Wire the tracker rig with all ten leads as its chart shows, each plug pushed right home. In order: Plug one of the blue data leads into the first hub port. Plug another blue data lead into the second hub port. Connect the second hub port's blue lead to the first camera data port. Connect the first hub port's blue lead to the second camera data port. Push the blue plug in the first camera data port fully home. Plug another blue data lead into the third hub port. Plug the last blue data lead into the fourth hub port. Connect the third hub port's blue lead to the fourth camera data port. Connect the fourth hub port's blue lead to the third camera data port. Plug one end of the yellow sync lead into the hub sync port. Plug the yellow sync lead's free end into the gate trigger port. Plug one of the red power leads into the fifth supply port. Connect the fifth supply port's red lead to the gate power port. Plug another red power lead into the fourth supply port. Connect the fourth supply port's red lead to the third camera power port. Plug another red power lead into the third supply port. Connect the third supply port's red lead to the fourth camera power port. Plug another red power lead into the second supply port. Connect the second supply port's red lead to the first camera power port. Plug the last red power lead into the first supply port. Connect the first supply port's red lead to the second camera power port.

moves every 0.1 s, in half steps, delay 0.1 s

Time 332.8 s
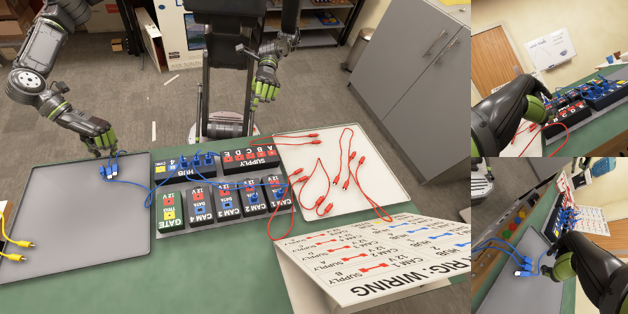C555 R412631343507591459599500516013t515527624i515567626m506543574r490541566l479539559e385571428 L519615378473569432494569572012t515473624i515434625m506457574r490459566l479461559e564621494

R501498502
R501498502
hold
hold
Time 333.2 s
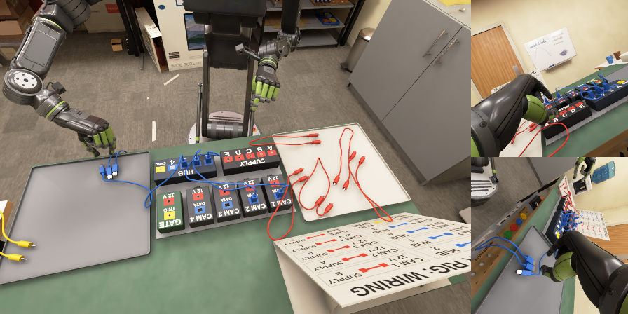C555 R411631344509591459598499519013t515527624i515567626m506543574r490541566l479539559e385570428 L519615378473569432494569572012t515473624i515434625m506457574r490459566l479461559e564621494

hold
R504496502
R506496501
hold
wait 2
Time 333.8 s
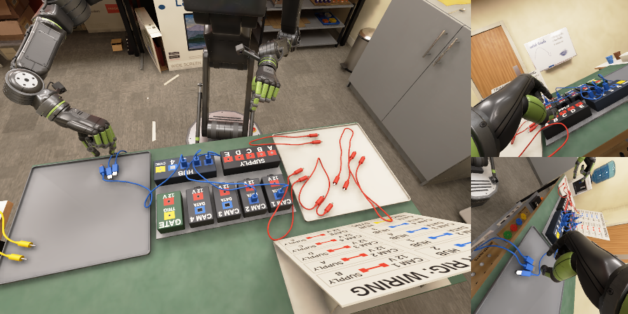C555 R411631344509591459598499519013t515527624i515567626m506543574r490541566l479539559e385570428 L519615378473569432494569572012t515473624i515434625m506457574r490459566l479461559e564621494

R502504503493498500500
R501512506487496498500
R500522512479496497500
R500528514471496495500
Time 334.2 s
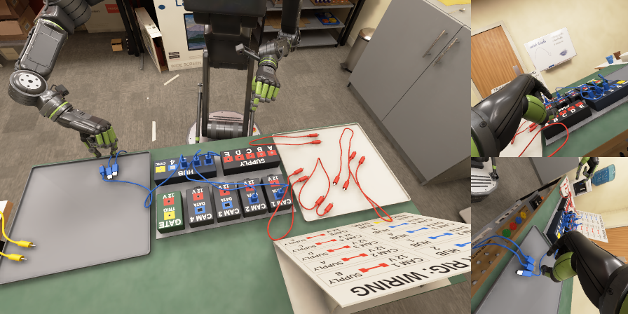C555 R411633344511588453598500521013t515527624i515567626m506543574r490541566l479539559e384572430 L519615378473569432494569572012t515473624i515434625m506457574r490459566l479461559e564621494

R501534516468494494500
R501536516467492492500
R501536513470494493500
R500534512472496494500
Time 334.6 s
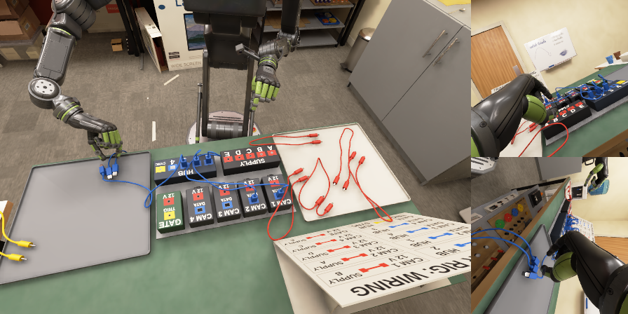C555 R412641347518573434597500526013t515527624i515567626m506543574r490541566l479539559e381579439 L519614378473569432494569572012t515473624i515434625m506457574r490459566l479461559e564621494

R501530509481496495500
R501526506490498499500
R501518502
R501512497
